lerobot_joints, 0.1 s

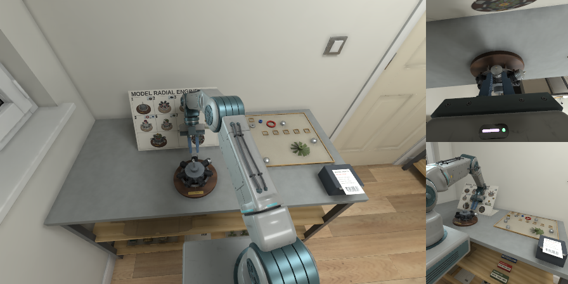R joints -11 67 11 57 0 93 19, 573 182 84, -61 -1 -79, -1 -100 2, 20. Torso joints 518. Base. Head -5 48. Camera 2 143 768, 67 -6 -74, -9 -100 0
{"j1.pos": -10.6, "j2.pos": 67.1, "j3.pos": 11.3, "j4.pos": 57.2, "j5.pos": 0.4, "j6.pos": 92.6, "j7.pos": 19.1, "grip.pos": 18, "t1.pos": 517.7, "forward.pos": 0.0, "left.pos": 0.0, "turn_left.pos": 0.0, "pan.pos": -4.9, "tilt.pos": 47.9}

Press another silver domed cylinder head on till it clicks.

{"j1.pos": -10.6, "j2.pos": 67.1, "j3.pos": 11.3, "j4.pos": 57.2, "j5.pos": 0.4, "j6.pos": 92.7, "j7.pos": 19.2, "grip.pos": 0, "t1.pos": 517.8, "forward.pos": 0.1, "left.pos": 0.0, "turn_left.pos": 0.0, "pan.pos": -4.9, "tilt.pos": 48.0}
